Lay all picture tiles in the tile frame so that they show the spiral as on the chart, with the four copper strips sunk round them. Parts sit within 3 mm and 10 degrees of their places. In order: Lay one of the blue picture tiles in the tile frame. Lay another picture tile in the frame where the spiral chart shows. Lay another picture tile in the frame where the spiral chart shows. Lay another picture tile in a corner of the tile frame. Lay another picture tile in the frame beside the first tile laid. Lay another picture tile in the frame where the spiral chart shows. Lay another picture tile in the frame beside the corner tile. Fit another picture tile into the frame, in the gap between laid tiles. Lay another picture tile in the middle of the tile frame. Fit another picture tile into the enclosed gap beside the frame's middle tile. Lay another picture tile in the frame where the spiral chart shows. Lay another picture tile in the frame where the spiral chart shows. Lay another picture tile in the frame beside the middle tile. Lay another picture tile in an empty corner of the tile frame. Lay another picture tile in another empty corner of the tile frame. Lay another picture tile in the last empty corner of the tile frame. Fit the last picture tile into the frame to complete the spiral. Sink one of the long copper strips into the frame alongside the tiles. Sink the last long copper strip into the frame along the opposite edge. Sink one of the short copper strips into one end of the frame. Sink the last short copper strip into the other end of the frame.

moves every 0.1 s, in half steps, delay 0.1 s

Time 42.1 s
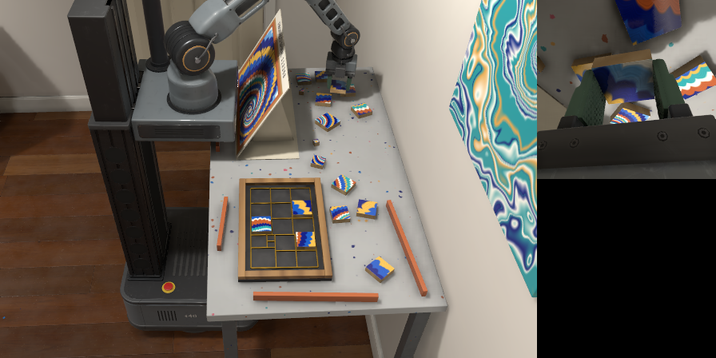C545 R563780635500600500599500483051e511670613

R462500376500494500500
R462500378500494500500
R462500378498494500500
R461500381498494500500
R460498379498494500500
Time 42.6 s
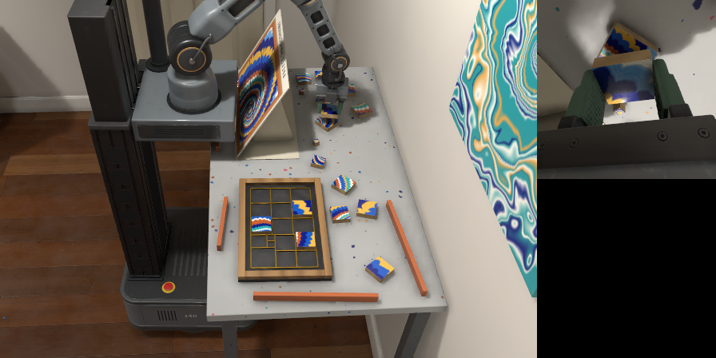C545 R553780603500600500599500489051e509660597

R462498376500494500500
R462500376500494502500
R462502378498494500500
R462502378498494500500
R462500378498494500500
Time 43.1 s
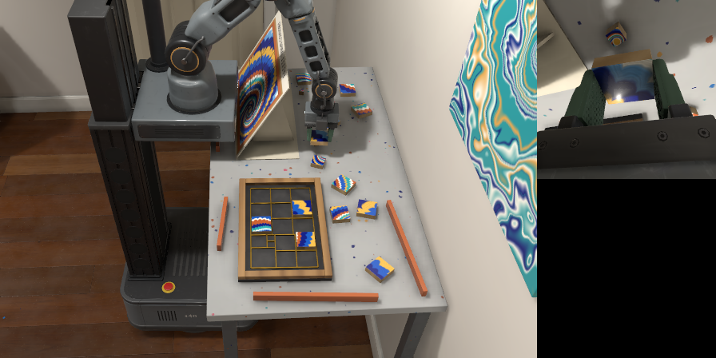C545 R543781571500600500600500494051e506656578

R462500376500494500500
R462502376500494500500
R464502378498494500500
R465506382498494500500
R469508394498494500500
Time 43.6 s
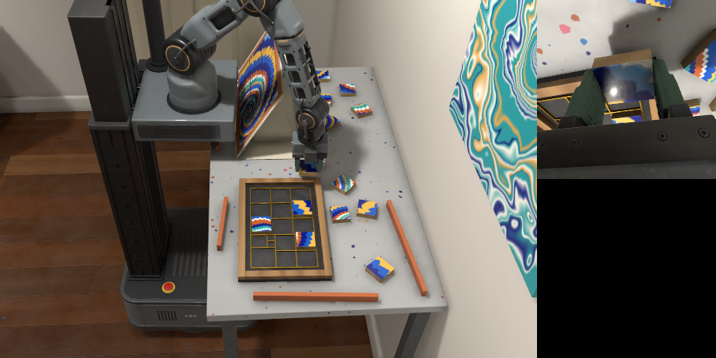C545 R533781539501600501600499500051e500656559

R477512419
R486510448498496502500
R494508475
R498502490500500500500
R502500498
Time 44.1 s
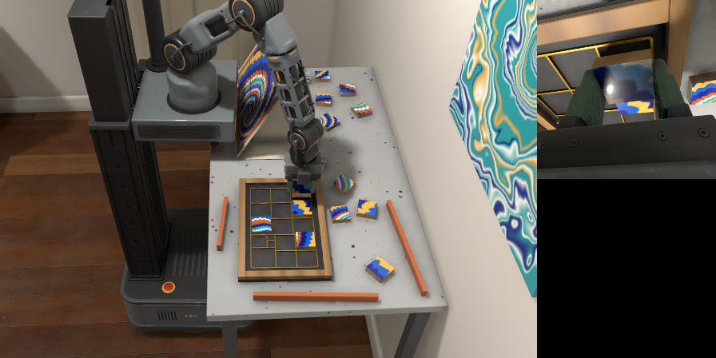C545 R528783524499600500600501503051e497659548

hold
hold
hold
R502508500
R502516500
R500520502
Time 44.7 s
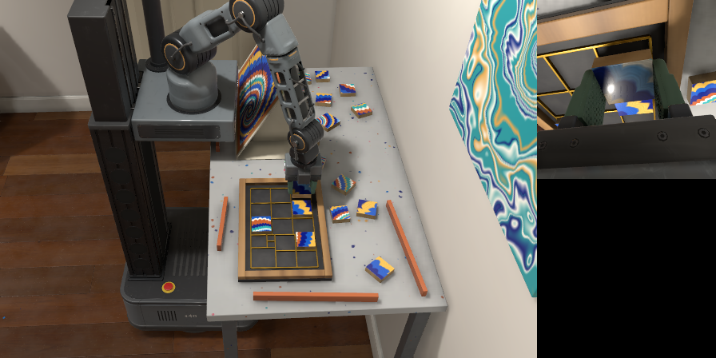C545 R528784524500600500600500502051e497660548

R498518502
R498516500
R500516500
hold
hold
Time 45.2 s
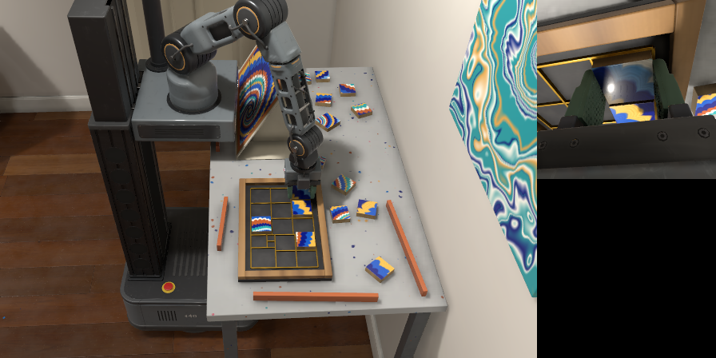C545 R528789524500600500600500502051e499663546

hold
R500502500500500500510
R500502500500500500506
hold
hold
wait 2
